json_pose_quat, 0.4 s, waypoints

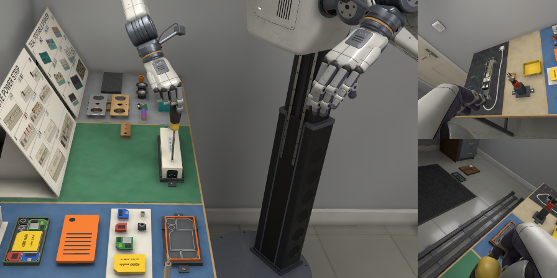R 419 -45 230, -26 6 -96, 20 98 1, 14, tips 14 26 124, 15 67 125, 6 45 63, -10 43 56, -22 41 51. L 427 454 466, 0 0 -100, -100 0 0, 96, tips 15 12 123, 21 -106 124, 4 -106 125, -13 -107 122, -28 -104 102. Base. Camera 1181 961 846, -58 -65 -49, -78 62 10
{"right": {"position": [0.419, -0.045, 0.230], "rotation": [0.133, -0.101, -0.986, -0.016], "gripper": 0.014, "thumb": [0.014, 0.026, 0.124], "index": [0.015, 0.067, 0.125], "middle": [0.006, 0.045, 0.063], "ring": [-0.010, 0.043, 0.056], "little": [-0.022, 0.041, 0.051]}, "left": {"position": [0.427, 0.454, 0.466], "rotation": [0.000, -0.707, 0.707, -0.001], "gripper": 0.096, "thumb": [0.015, 0.012, 0.123], "index": [0.021, -0.106, 0.124], "middle": [0.004, -0.106, 0.125], "ring": [-0.013, -0.107, 0.122], "little": [-0.028, -0.104, 0.102]}, "base": [0.000, 0.000, 0.000]}

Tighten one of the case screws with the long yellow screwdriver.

{"right": {"position": [0.417, -0.045, 0.227], "rotation": [0.128, -0.326, -0.935, -0.048], "gripper": 0.001, "thumb": [0.017, 0.051, 0.115], "index": [0.019, 0.043, 0.117], "middle": [0.006, 0.045, 0.064], "ring": [-0.010, 0.042, 0.057], "little": [-0.022, 0.041, 0.052]}, "left": {"position": [0.428, 0.455, 0.466], "rotation": [0.000, -0.707, 0.707, 0.000]}}
